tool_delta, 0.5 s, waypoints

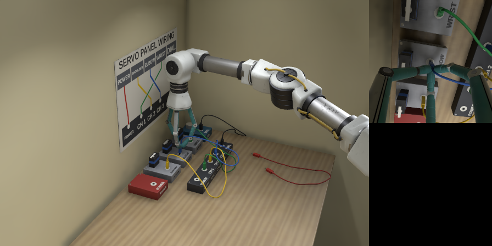R -9 758 1314, 2 100 -2, 72 -3 -69, 0, tips 0 -4 198, 6 8 198, -5 3 199. Base. Camera 1587, 0 46 89, 100 -1 0

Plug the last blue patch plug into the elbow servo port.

R501499515499500499499t500509497i495492498m502497500 B500500500
